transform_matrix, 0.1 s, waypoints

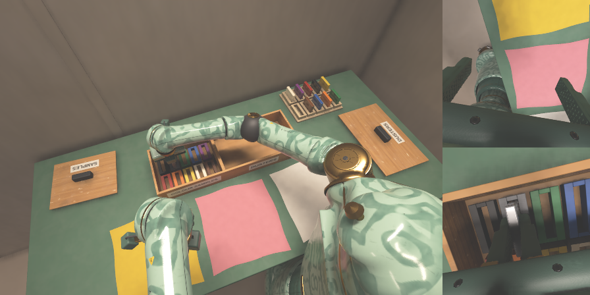R 621 -387 50, 11 -23 -97, -91 -42 0, 12. L 475 -31 256, 0 0 -100, 0 -100 0, 110. Base. Camera 356 78 870, 8 -54 -84, -99 -9 -4
right matrix: 0.410 -0.906 0.107 0.621 -0.875 -0.424 -0.234 -0.387 0.257 0.002 -0.966 0.050; gripper: 0.012
left matrix: 1.000 -0.001 -0.002 0.475 -0.001 -1.000 0.000 -0.031 -0.002 0.000 -1.000 0.256; gripper: 0.110
base: 0.000 0.000 0.000

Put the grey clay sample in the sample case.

right matrix: 0.410 -0.906 0.108 0.621 -0.875 -0.423 -0.234 -0.387 0.257 0.002 -0.966 0.050; gripper: 0.019
left matrix: 1.000 0.000 0.000 0.475 0.000 -1.000 0.000 -0.031 0.000 0.000 -1.000 0.256
base: 0.000 0.000 -0.001
